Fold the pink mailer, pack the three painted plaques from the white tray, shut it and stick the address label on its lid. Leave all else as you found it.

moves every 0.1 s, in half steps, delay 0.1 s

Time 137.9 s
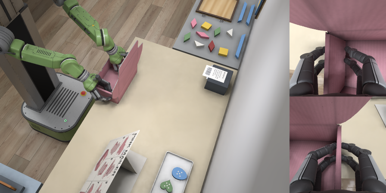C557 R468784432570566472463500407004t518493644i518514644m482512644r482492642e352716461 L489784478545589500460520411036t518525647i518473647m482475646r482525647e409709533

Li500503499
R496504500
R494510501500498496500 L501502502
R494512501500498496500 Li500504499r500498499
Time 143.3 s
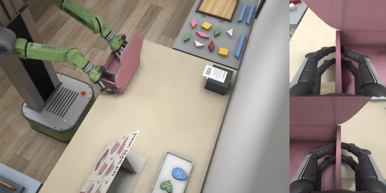C557 R473783446573563473465500406004t519493644i518513644m482512644r482491642e355718461 L495783496570564468459500409005t519509645i518489643m482490644r482510642e390716553

B528519500
B538526500
B545531500
B549533500
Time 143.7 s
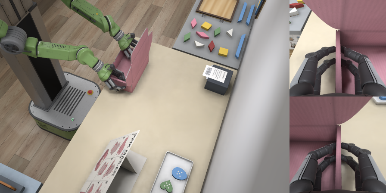C557 R488783449573563473465500406004t519493644i518513644m482512644r482491642e368718463 L510783498570564468459501409005t519509645i518489643m482490644r482510642e402716555

B549533500
B546531499
B541527499
B533522500
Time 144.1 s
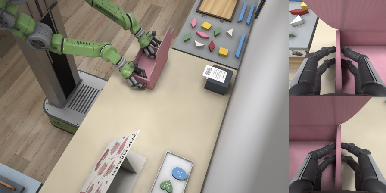C557 R514783454572564473465500406004t519493644i518513644m482512644r482492642e393718468 L536784503569565468458500409005t519509645i518489643m482490644r482510642e428716560

B522515500
B511508500
R489500496
hold
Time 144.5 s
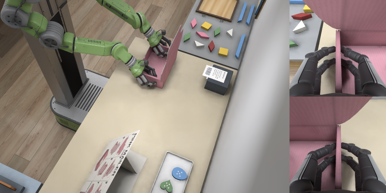C557 R524783456572564473465500406004t519493644i518514644m482512644r482492642e405718471 L546784505569565468459500409005t519509645i518489643m482490644r482510642e440716563

hold
hold
Li500508497r500490496
hold
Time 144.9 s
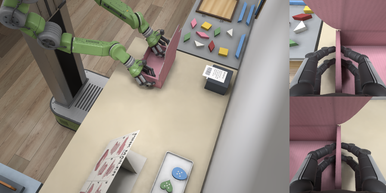C557 R523783455572563473465500406004t519493644i518513644m482512644r482492642e405718470 L545783505570564468459500409005t519509645i518489643m482490644r482510642e440716563

Rm499488495
hold
hold
R497498499500500500500 L497498499500500500500
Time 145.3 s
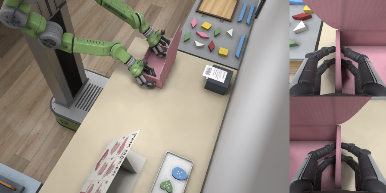C557 R523783455572564473465500406004t519493645i518513644m482512644r482492642e405718471 L545784505570564468459500409005t519509645i518489643m482490644r482510642e440716563

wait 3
Rt500509495i500493497m500491496r500507497 Lt500491496i500506498m500510496r500492497
Rt500503499i500498499m500497499r500502499 Lt500497499i500502499m500504499r500497499
R498500501t500499500i500501500m500501500r500499500 Lt500501500i500499500m500499500r500501500
Rt500499500i500501500m500501500r500499500 Lt500501500i500499500m500499500r500501500
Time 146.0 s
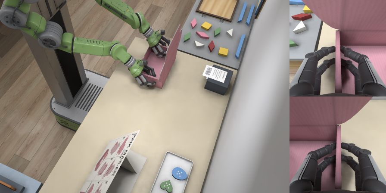C557 R523783455572564473465500406006t519492645i518514644m482513645r482491643e405718471 L545783505569565468458500409006t519510646i518488644m482489645r482511643e440716563

Rt500498500i500502500m500502500r500498500 Lt500502500i500498500m500498500r500502500
Rt500498500i500502500m500502500r500498500 Lt500502500i500498500m500498500r500502500
Rt500492500i500506500m500506500r500493501 Lt500507500i500494501m500494500r500507501
Rt500486501i500511501m500511501r500487502 Lt500512500i500488502m500489501r500514502
Rt500487502i500509502m500509502r500488503 Lt500511501m500489502r500513503
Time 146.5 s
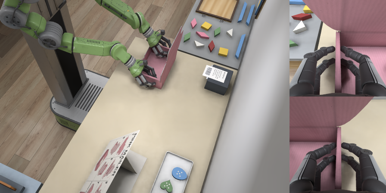C557 R523783455572564473465500406013t519488645i518517645m482516645r482488643e405718471 L545783505569565468458500409013t519514646i518485644m482486645r482514643e440716563

Lt500507500i500494501r500508502
Rt500496501i500501501r500496502 Li500497501m500496501r500502502
Rt500498500m500501500r500498501 Lt499502500m500498500
R499496498501500502500 L498496501501500502500
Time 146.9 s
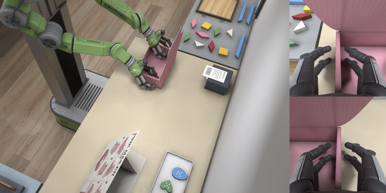C557 R523783455572564473465500406035t519475647i518526646m482525647r482476646e405718471 L545783505569565468459500409034t519525646i518475646m482475647r482526646e440716563

R502486495505504515500r500499500 L499486503507496514500
R507472492512508532500 L501470502513492529500
R510452493516506541500 L504450498515494539500
R510440497517500538500 L507440496515498539500
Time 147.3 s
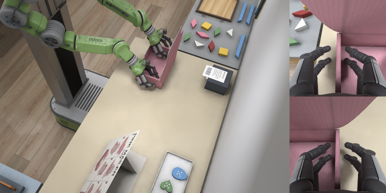C557 R524780454560576475461500408035t519474647i518526646m482526646r482474647e413713470 L545780505560576475462500408036t518526646i518474646m482474646r482526647e445711559

R504456500511498526500 L504458498511500526500
hold
R498494501 L496496500
hold
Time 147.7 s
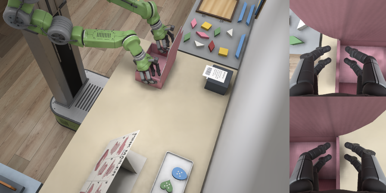C557 R525773454548586480462500408035t519474647i518526646m482526646r482474647e418709470 L546773505548585480462500408036t518526646i518474646m482474646r482526647e450708557

hold
hold
R500498500
hold
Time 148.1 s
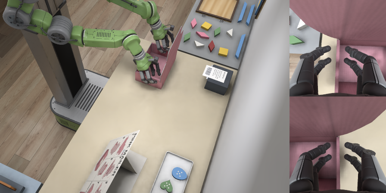C557 R525773454548586480462500408035t519474647i518526646m482526646r482474647e418709470 L546773505548586480462500408036t518526646i518474646m482474646r482526647e450708557

L498498501
R496498500
hold
L498498501
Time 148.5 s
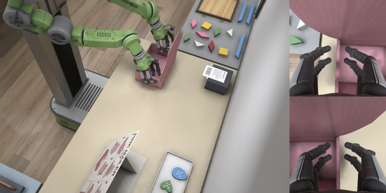C557 R525773454548586480462500408035t519474647i518526646m482526646r482474647e418709470 L546773505548586480462500408036t518526646i518474646m482474646r482526647e450708557

R495486494t500505500i500495500m500495500r500505500 L492476511503500505500t500495500i500505500m500505500r500495500
R489462483t500504499i500494499m500494499r500506499 L481434525505500513500e494486505
R483448475t500502500i500499500m500499500r500502500 L479412538509514518500i500505500r500495500e498494505
R482446473t500503499i500497499m500497499r500503499 L485418546512540519500t500498499i500504499m500504499r500495499
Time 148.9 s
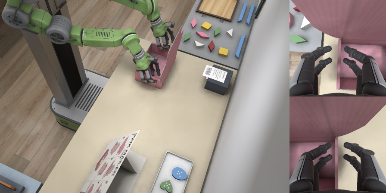C557 R524769452548586480462500408028t519478647i518522646m482522646r482478646e417708470 L544766508544588482462500408029t518522646i518477646m482477646r482523647e449706557

R482454464499500503500t500508498i500490497m500490497r500510497 L495432547513562521500t500493498i500510497m500510497r500489497
R482468451498500505500t500501500i500498500m500498500r500502500 L503438550514578522500t500499500i500502500m500502500r500497499
R482480442498502505500t500504499i500493498m500493498r500507498 L509442549514586522500t500496499i500506498m500506498r500493498
R485484438498502505500t500496501i500505502m500505502r500495502 L509444549514590522500t500503502i500495502m500495502r500505502
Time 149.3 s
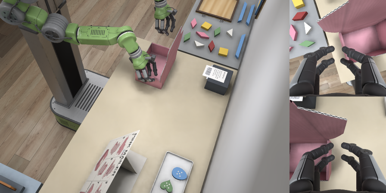C557 R519759444546586480462499407017t519483645i518516645m482516645r482484645e414705469 L542751518522595476427500431017t518517645i518485645m482485645r482515645e456702557

R488484437496500504500t500497501 L507446546512590519500t500502501
R494486436 L506452538509590509500m500495502
R500486437498502501500 L503462528504590498500
R504486437498502501500 L503472519499590489500
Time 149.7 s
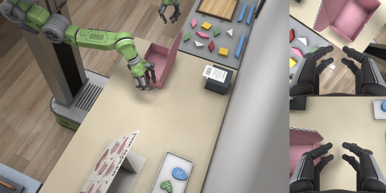C557 R518756430544587478462496408025t519479646i518520646m482520646r482480646e416704467 L543740527495598479401494492023t518520647i518481647m482480647r482519647e471692555

R510486436 L503476514495590485500
R518486437496500497500 L501478511494588483500
R521484440496500496500 L503480510494588483500
R521484440494502496500 L504478512494590483500
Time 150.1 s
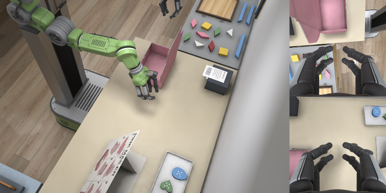C557 R521753414544587477461495408025t519479646i518521646m482521646r482479647e424702461 L544734531492598481423506563024t518520647i518480647m482480647r482519647e475691556

R524482441493502495500 L503478514494590483500
R525482443494500492500 L502478513494588483500
R525482443493500490500 L502484508494588483500
R523482444492502488500 L499492503492588484500
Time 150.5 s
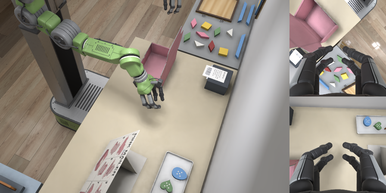C557 R527750401548584473461493408025t519479646i518521646m482521646r482479647e430702455 L546730533492598481481517597024t518520646i518480647m482480647r482519647e478691556

R523482444491502487500 L496498502492588484500
R523482444491500487500 L498498501493588481500
R523480444488500486500 L498498501493588481500
R523480444488500486500 L498498501494588483500
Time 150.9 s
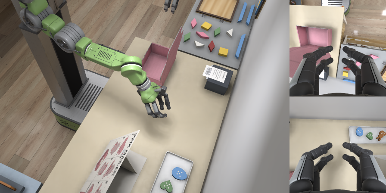C557 R532746390554578469459491409025t519479646i518521646m482521646r482479647e433701451 L546729533492598481540521589024t518520646i518480647m482480647r482519647e478693556

R520482443487500484500 L498504501494588483500
R520482443487502484500 L501512497493590481500
R519488444488502486500 L507520496493590481500
R518498446493500490500 L513528495494588483500
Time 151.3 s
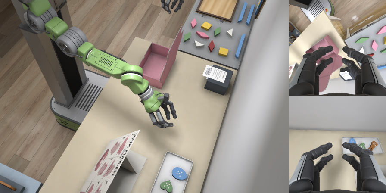C557 R538742376562569462458488410025t519479646i518521646m482521646r482479647e437702446 L546731533492598481590515542024t518520646i518480647m482480647r482519647e479694556

R516508447495500494500 L515532495494588483500e513514495
R516512447496500496500 L514534493493588481500
R510508461e520502472 L509526495495568485500e505510497
R504502485498500496500 L502512499496534493500
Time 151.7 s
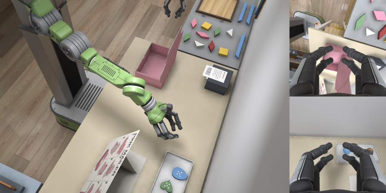C557 R542744362565564459457486411025t519479646i518521646m482521646r482479647e442701437 L550739532491598481595502469024t518520646i518480647m482480647r482519647e482699555

R497498499
hold
hold
hold
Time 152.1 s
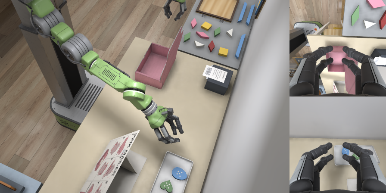C557 R542744361566563459457486411025t519479646i518521646m482521646r482479647e442702437 L550739531492598481592500461024t518520646i518480647m482480647r482519647e481699555

L500498500
R499502503
hold
hold
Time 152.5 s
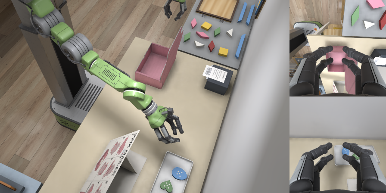C557 R543744362566563459457486411025t519479646i518521646m482521646r482479647e442702438 L550739531492598481592500461024t518520646i518480647m482480647r482519647e482699555

hold
R498502501 L498502501
R498514501e505512497 L498514501e502516499
R498528501e504528498 L498530501e502532499
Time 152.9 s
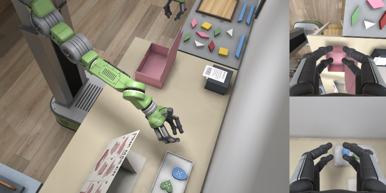C557 R543745362566563459457486411025t519479646i518521646m482521646r482479647e442703438 L550740531492598481592500462024t518520646i518480647m482480647r482519647e482700555

R498542501e504540498 L498542501e502542499
R498550501e504544498 L498550501e502548499
R498548501e504544498 L498548501e502548499
R498542501e504544498 L498542501e502544499
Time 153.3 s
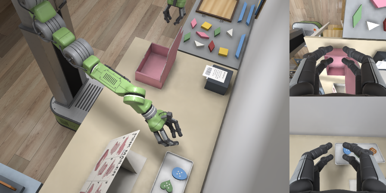C557 R543754362566563459457486411025t519479646i518521646m482521646r482479647e442710437 L550749531492598481592501462024t518520646i518480647m482480647r482519647e481708555

R498540501e504542498 L498542501e502544499
R496542502e504542498 L498544501e502546499
R498540501e504542498 L498542501e502544499
R499536503e504542498 L498536501e502540499
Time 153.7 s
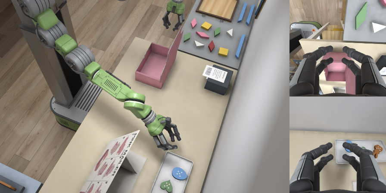C557 R543764362566563459457486411025t519479646i518521646m482521646r482479647e442720438 L550759531492598481592500462024t518520646i518480647m482480647r482519647e481718555

R499524503e504536498 L498526501e504532498
R498510501e504522498
Re504506498
hold
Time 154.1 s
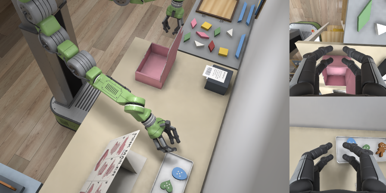C557 R543770362566563459457486411025t519479646i518521646m482521646r482479647e442727438 L550765531492598481592500462024t518520646i518480647m482480647r482519647e482724555

hold
hold
R507520496t500501500i500499500m500499500r500501500
R515538490501500502500t500503499i500495499m500495499r500505499
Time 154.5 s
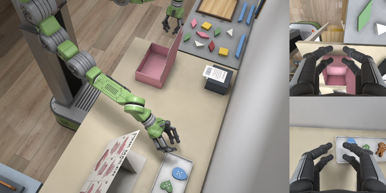C557 R543770362566563459457486411025t519479646i518521646m482521646r482479647e442727438 L550764531492598481592500462024t518520646i518480647m482480647r482519647e482724555

R520544486t500501500i500499500m500499500r500501500 L498500501
R518544487
R508542494500498500500
R500534500
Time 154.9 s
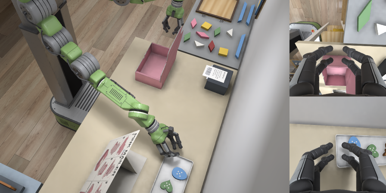C557 R547779359565564459457486411022t519480646i518519646m482519646r482481646e447726433 L550765531492598481592500462024t518520646i518480647m482480647r482519647e482724555

R497522504r500499500
R499510503
hold
R498500501
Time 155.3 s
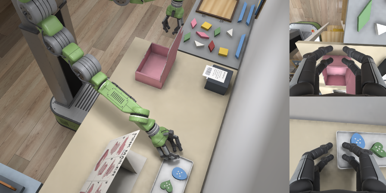C557 R547785359565564460458486410023t519480646i518519646m482519646r482480646e448727432 L550765531492598481592500462024t518520646i518480647m482480647r482519647e482724555

Ri500501500
hold
Rt500502500i500498500m500498500r500502500
Rt500505500i500496500m500496500r500504500
Ri500496500m500496500
Rt500505500i500496500m500495500r500504500
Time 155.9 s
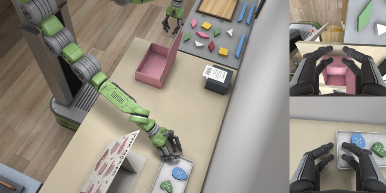C557 R547785359566564460458486410018t519483646i518517646m482517646r482483646e448727432 L550765532492598481592500462024t518520646i518480647m482480647r482519647e482724555

Rt500504500i500496500m500495500r500504500
Rt500504500i500496500m500495500r500504500
Rt500504500i500496500m500495500r500504500
Rt500504500i500495500m500494500r500504500
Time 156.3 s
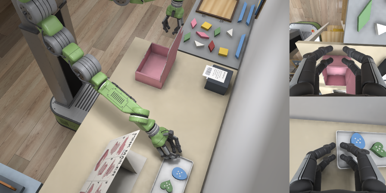C557 R547785358565564460458486410008t519489646i518513646m482513647r482487646e448727432 L550765531492598481592500462024t518520646i518480647m482480647r482519647e482724555

Rt500504500i500495500r500504500
Rt500504500i500495500m500494499r500504500
Rt500504500i500495500m500493499r500500501
Rt500501499i500499499m500496498r500502499
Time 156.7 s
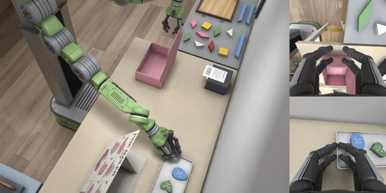C557 R547785358565564459458486410000t519494647i518508647m482509647r482490647e448727432 L550765532492598481592500462024t518520646i518480647m482480647r482519647e482724555

Rt500504498i500494497m500492497r500507497
Rt500503498m500494497
R497500504t500502499i500496498m500496498r500505498
R500500509
R504500516
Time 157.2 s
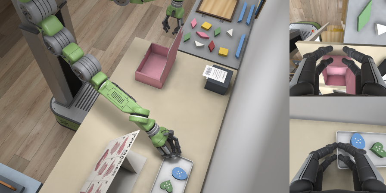C557 R547785359565564459458486410000t519494646i518507646m482507646r482491646e448727432 L550765531492598481592500462024t518520646i518480647m482480647r482519647e482724555

R509500527503500501500
R514500538504500503500
R511500548502498504500
R506500555503494505500
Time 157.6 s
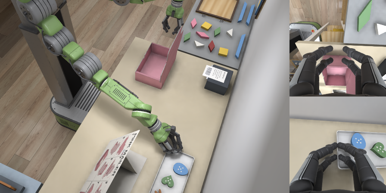C557 R550785365565565461458487410000t519494646i518507646m482508646r482492646e449727435 L550765531492598481592500462024t518520646i518480647m482480647r482519647e482724555

R496500558504490504500
R489500562504488503500
R481498561502486504500
R480498562503486505500
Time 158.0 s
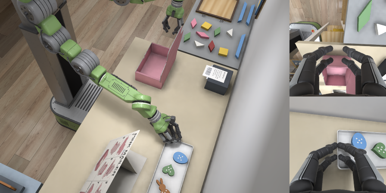C557 R549785378565568467466487407000t519494646i518507646m482508646r482492646e445730441 L550765532492598481592500462024t518520646i518480647m482480647r482519647e482724555

R478498563504484504500
R475500562504484504500
R474500560502482504500
R473500561502482504500
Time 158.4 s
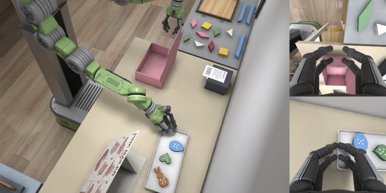C557 R544785392566571475477488403000t519494646i518507646m482508646r482492646e438733448 L550765532492598481592501462024t518520646i518480647m482480647r482519647e482724555

R471500562503482505500
R469500563503480505500
R468500561503480505500
R469500558503480505500
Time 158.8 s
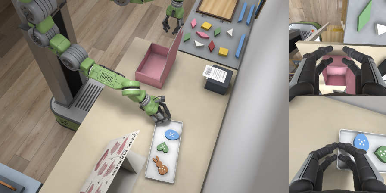C557 R536785407566574487493488401000t519494646i518507646m482508646r482492646e429735455 L550765532492598481592500462024t518520646i518480647m482480647r482519647e482724555

R471500553503482505500
R472500548502484504500
R480500535502488504500
R486500521501492502500
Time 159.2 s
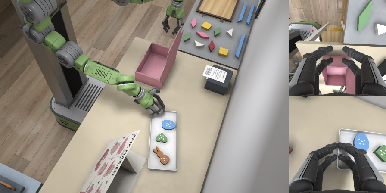C557 R531785417565576494504489401000t519494646i518507646m482508646r482492646e424736459 L550765532492598481592500462024t518520646i518480647m482480647r482519647e482724555

R492500511
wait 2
Ri500497499r500503499
Rt500498499i500501499m500500499r500499499
Rt500491500i500509500m500508500r500493500
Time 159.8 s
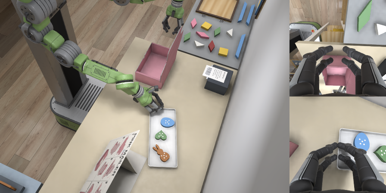C557 R530785419565576496506489401000t519493646i518507646m482508646r482491646e422736460 L550765532492598481592500462024t518520646i518480647m482480647r482519647e482724555

Rt500486501i500513501m500513501r500488501
Ri500512501m500513501r500489501
Rm500511501
R497498499500498500500m500508501
